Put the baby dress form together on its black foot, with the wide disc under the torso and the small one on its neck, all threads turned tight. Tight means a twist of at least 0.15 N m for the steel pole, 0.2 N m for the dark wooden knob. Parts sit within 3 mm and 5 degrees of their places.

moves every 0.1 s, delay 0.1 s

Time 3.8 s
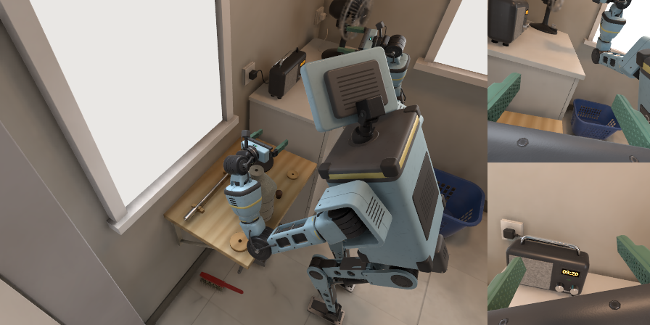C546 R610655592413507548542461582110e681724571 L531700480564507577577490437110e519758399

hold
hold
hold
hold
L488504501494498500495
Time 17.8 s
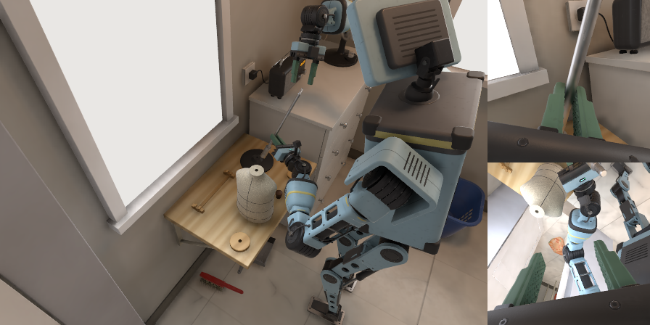C546 R554652499482587454593530520049e632622560 L533723510454488588581536547011e551727385

R526516524491532495500e550510521
R529516527489534495500e559515521
R531519529487533496500e563522518
R532520530485531499500
R532518530484529502500
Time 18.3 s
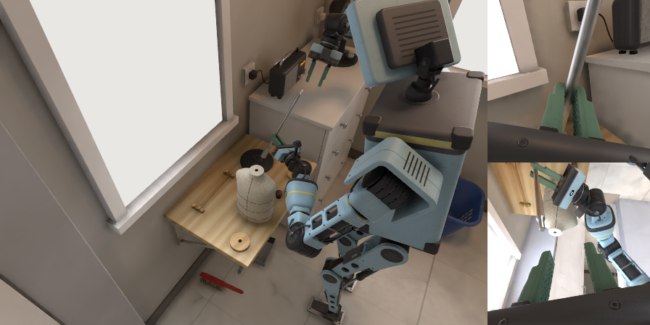C546 R569661513459579454588520457037e665632570 L533723510454489588581536547011e551728385

R531520530483525505500
R530519530482522508500
R528517528482519510500
R525516526481516512500
R519515523482513515500e553536470
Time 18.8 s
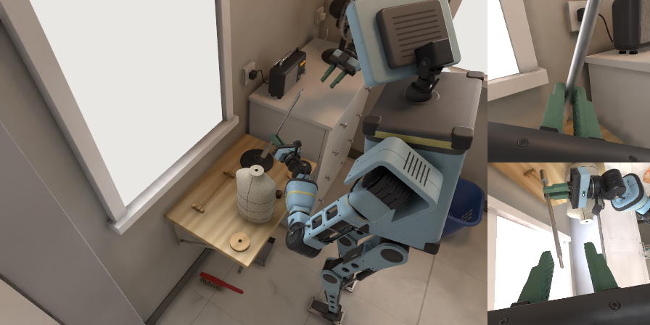C546 R586672529429554454559509419037e703658562 L533723510454489588581536547011e551728385

R514514520483512516500e542526470
R507514517485510515500
R500514513487508515500
R492513508488506514500
R487514505490504512500e492515503
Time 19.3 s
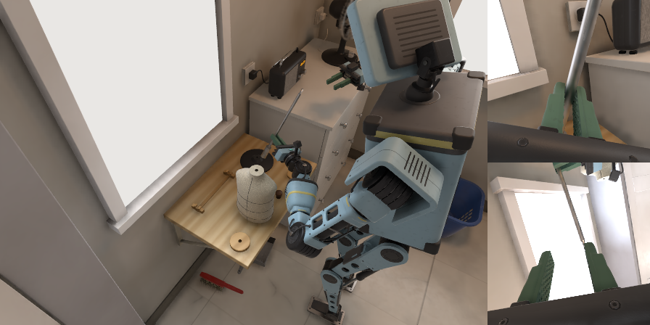C546 R590679538410516459541498409037e715671551 L533723510454489588581536547011e551728385

R484512502493502509500e486509509
R483509500496501505500e483507511
R482508499497501504500e482508511
R483508499497500503500
R483508499497500503500
